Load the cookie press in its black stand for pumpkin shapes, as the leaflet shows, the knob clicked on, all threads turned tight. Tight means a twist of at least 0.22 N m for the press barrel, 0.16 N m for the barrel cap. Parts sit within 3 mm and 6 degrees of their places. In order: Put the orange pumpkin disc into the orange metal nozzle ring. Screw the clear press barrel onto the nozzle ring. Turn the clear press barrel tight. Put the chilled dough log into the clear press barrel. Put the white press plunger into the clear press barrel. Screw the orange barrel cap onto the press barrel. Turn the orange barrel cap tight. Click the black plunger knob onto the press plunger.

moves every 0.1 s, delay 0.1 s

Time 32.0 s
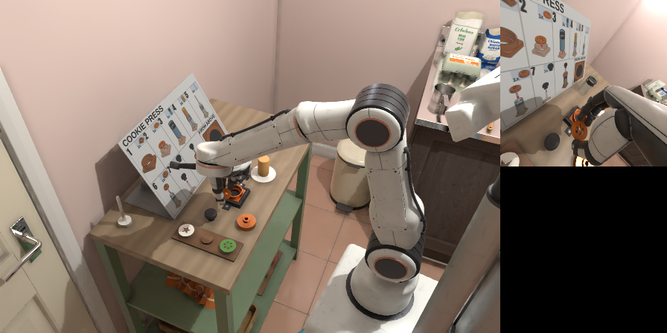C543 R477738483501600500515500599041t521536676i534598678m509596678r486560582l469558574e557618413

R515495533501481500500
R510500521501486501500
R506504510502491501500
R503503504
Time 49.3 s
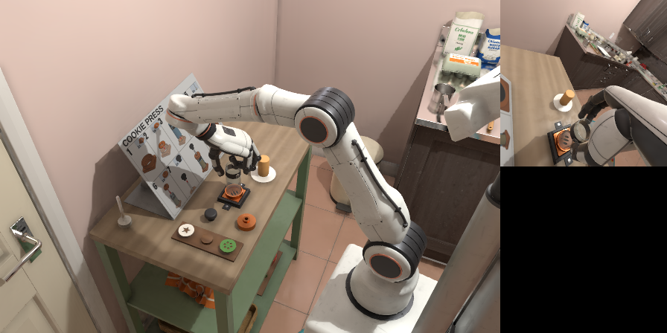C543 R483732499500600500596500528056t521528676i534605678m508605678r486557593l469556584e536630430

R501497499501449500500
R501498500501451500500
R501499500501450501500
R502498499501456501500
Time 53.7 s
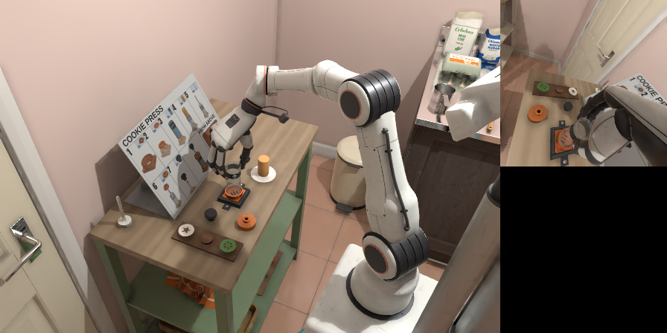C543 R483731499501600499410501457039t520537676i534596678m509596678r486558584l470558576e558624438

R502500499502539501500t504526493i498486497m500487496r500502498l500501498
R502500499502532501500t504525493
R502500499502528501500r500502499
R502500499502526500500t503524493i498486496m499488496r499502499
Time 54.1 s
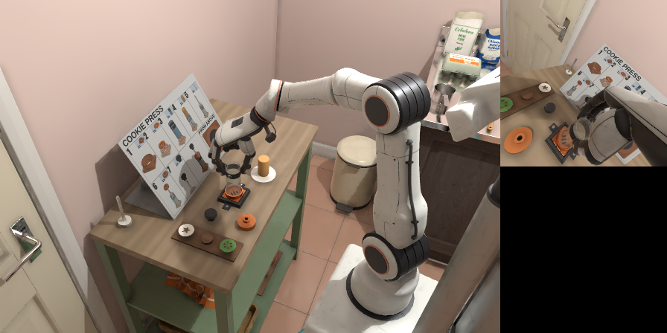C543 R483731499501600499401501517039t521536676i534597678m509596678r486559580l469559573e566618423

R501500499501522500500t503524494
R501500499501518500500
R501500499502515500500
R501500499501514499500t503525493m500487496r500501499
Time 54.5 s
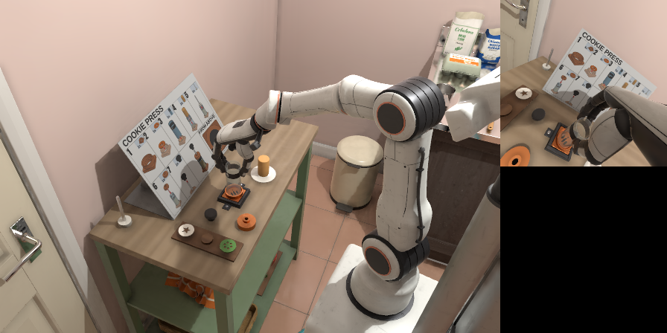C543 R483731499500600499413500549039t521536676i534597678m508596678r485561580l469559573e569616416

R501500499501513499500
R501500500501513500500
R501500500501514500500
R501500499500514500500
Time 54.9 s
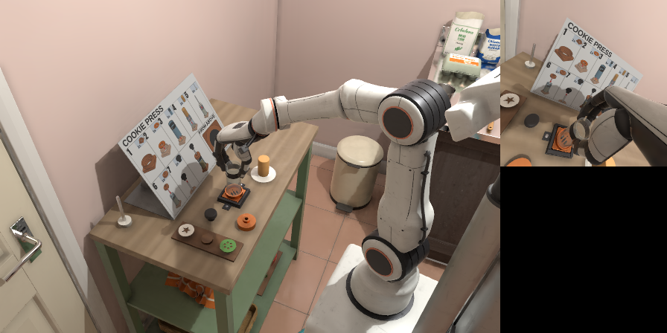C543 R483731499500600500425500566039t521536676i534596678m509596678r486561579l469559572e571615413

R501500500500514500500
R501500500500514500500
R500500500500515499500
R500500500501515499500
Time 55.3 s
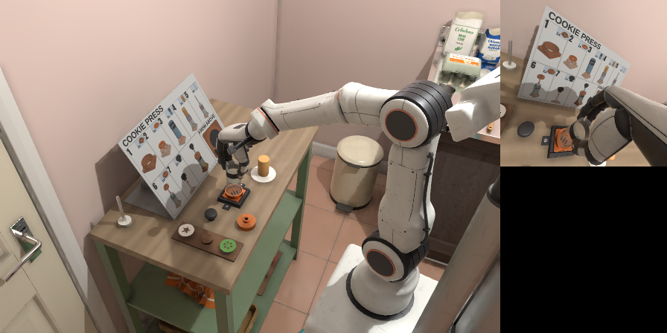C543 R483731499500600500440500580039t521536676i534596678m509596678r486561579l469559572e571615412

R501500500501515500500
R501500500500515500500
R500500501500515500500
R500500501500516500500
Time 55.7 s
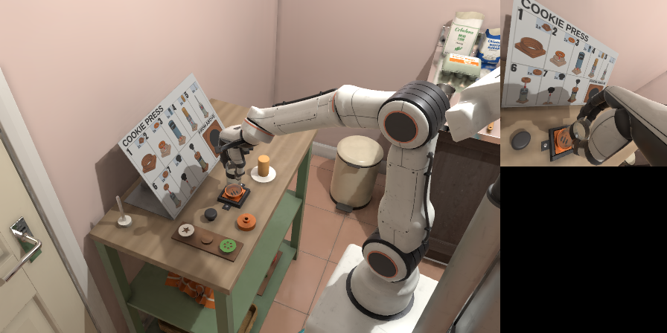C543 R483731499500600500460500591039t521536676i534596678m509596678r486561579l469559572e569615411

R501500500500525499500
R501500500500536499500
R500500500501543500500
R499500500501547499500
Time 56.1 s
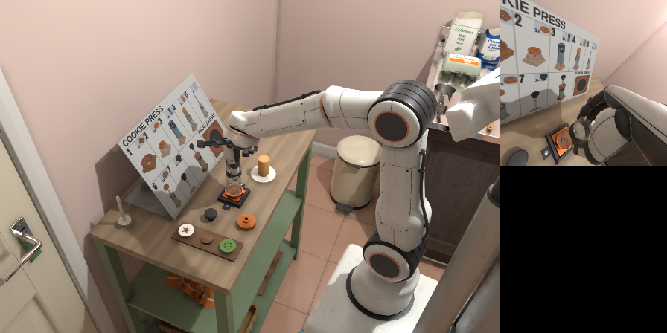C543 R483731499500600499497501600039t521536676i534596678m509596678r486561579l469559572e564616414

R499500500500548499500
R499501500499550499500
R500501500499552499500
R500501500499555499500
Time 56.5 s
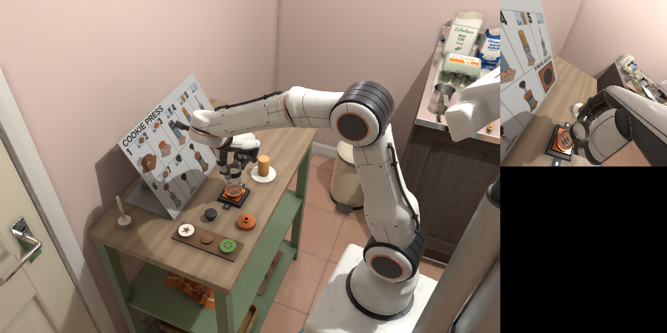C543 R483731499499600501565500576039t521536676i534596678m509596678r486561579l469559572e547623422

R501501500499556499500
R501501500499556500500
R501501500498556500500
R501501500498556501500t505525494m500488496
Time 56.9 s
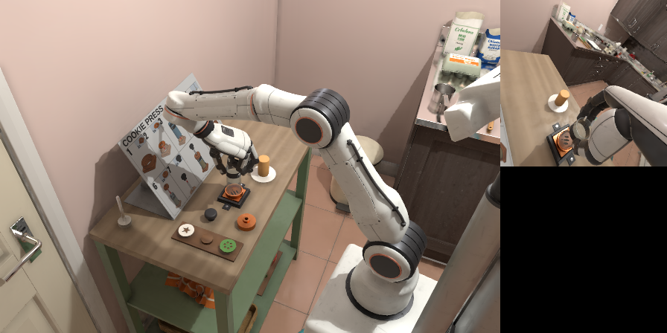C543 R483731499500600502600500503039t521536676i534596678m509596678r486561579l469559572e531636435

R500502500499556501500
R501501500499553501500
R502500501498551502500
R502500501498544502500
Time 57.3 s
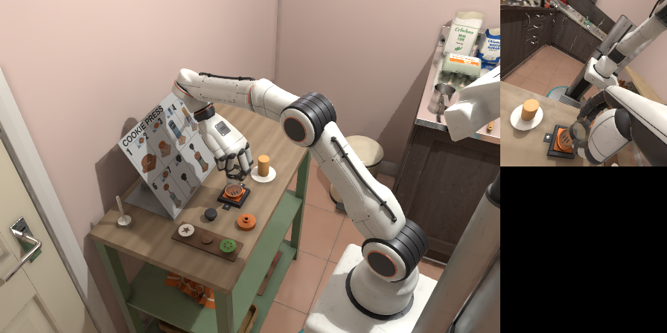C543 R483732499502600502569500427039t521536676i534596678m509596678r486561579l469559572e529646449

R502500501499538502500t504524494i498487497m499489497
R501500500500525502500t502512498i499494499m500495499
R502500500500511503500t500499500i500501500m501500500
Rm500501500
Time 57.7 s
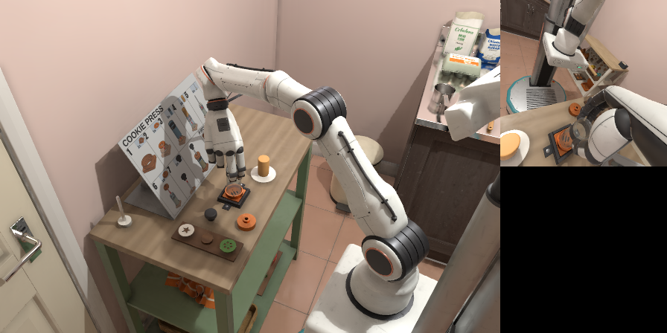C543 R483732499502600501520500402040t521536676i534597678m509596678r486561579l469559572e535645453

Rt501499500i500502500m500502500
Rt501499500i500502500m500502500
Rt501497500i500503500m500503500
R500499500500500500500t500493500i500506500m500508500r500499502l500500504
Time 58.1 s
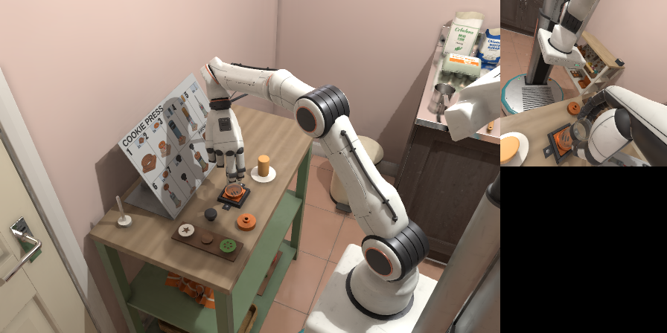C543 R483732499500600500518500402045t521533677i534599678m509599678r486561579l469559572e537644453

Rt500495500m500508500r500497509l500499505
Rm500504500r500498506l501497508
Rr500496506l501498505
R501499499500499501500m500499500r500497505
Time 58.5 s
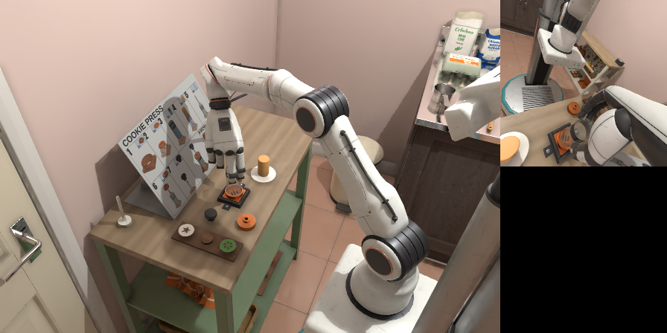C543 R483732499501600500517500402057t521528677i534605678m509607678r486558586l469557578e536644454

R501499499500498501500l500500502
R501499499500488500500i499500500r500500503l500500502
R500499499500474500500r500501502l501500502
R499500499500462499500r500501502l501500502
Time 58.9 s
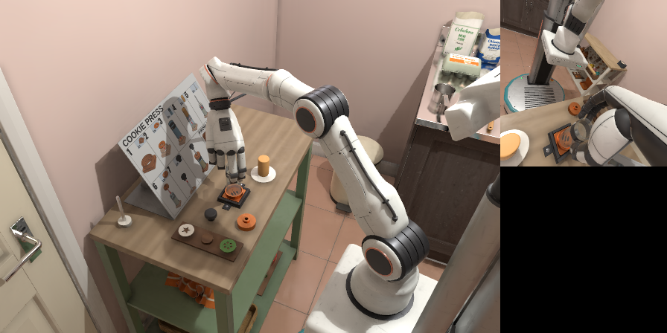C543 R483732499500600500525500403057t521527677i534605678m509606678r486556591l469556582e536644453

R500500499501455499500r500501502l501499501
R500500498501451499500r500501501l500499501
R501499498501447498500
R501499499501445498500
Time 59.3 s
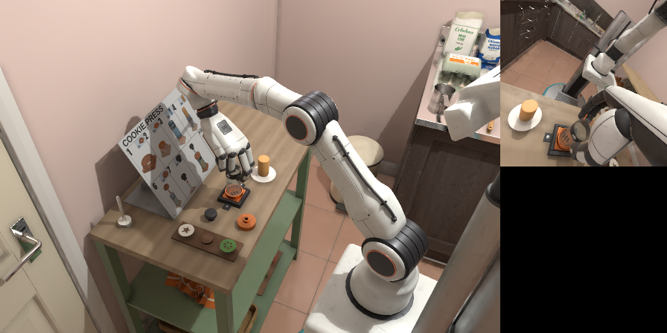C543 R483732499498600500578501438057t521527677i533605678m509606678r486557594l470556584e530645448

R501499498501444498500
R501498499501443498500
R501498499501444499500
R501498499501444500500
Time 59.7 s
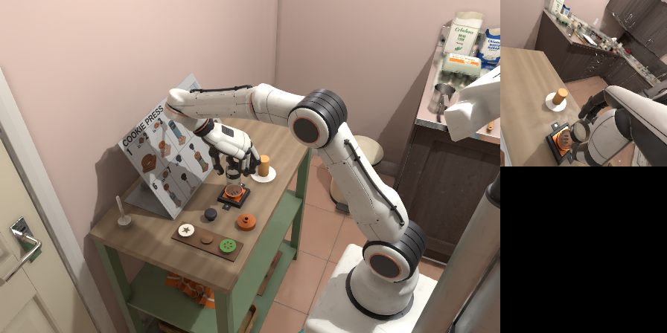C543 R483732499500600499599500517057t522527677i533605678m509606678r486557594l469556584e533634434

R501498499501446500500
R501498499501448500500
R501498499501450500500
R501498499501452501500
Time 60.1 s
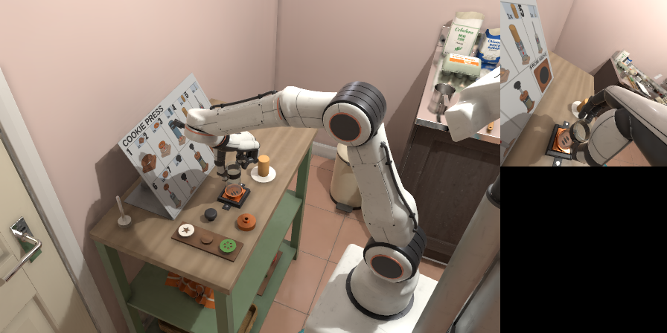C543 R483732499501600499555501584057t522527677i533605678m509606678r486557594l469556584e549622421

R502498499501455501500
R502498499501460501500
R501499499501462502500
R501499500501470502500
